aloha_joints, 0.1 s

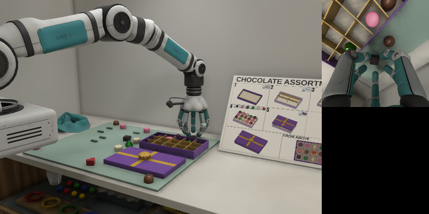R joints 4 69 49 0 62 -4, 779 -56 46, 0 0 -100, 100 0 0, 46, tips 0 -31 147, 30 -10 146, 18 25 146, -18 25 147, -30 -10 147. Torso joints 734. Base. Camera -185 -714 401, 74 64 -21, 65 -76 -1
[0.078, 1.200, 0.854, -0.001, 1.088, -0.078, 0.29, 0.000, -0.031, 0.147, 0.030, -0.010, 0.146, 0.018, 0.025, 0.146, -0.018, 0.025, 0.147, -0.030, -0.010, 0.147, 0.734, 0.000, 0.000, 0.000]

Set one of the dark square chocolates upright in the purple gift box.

[0.078, 1.220, 0.851, -0.001, 1.070, -0.078, 0.29, 0.000, -0.031, 0.147, 0.030, -0.010, 0.146, 0.018, 0.025, 0.146, -0.018, 0.025, 0.147, -0.030, -0.010, 0.147, 0.734, 0.000, 0.000, 0.000]
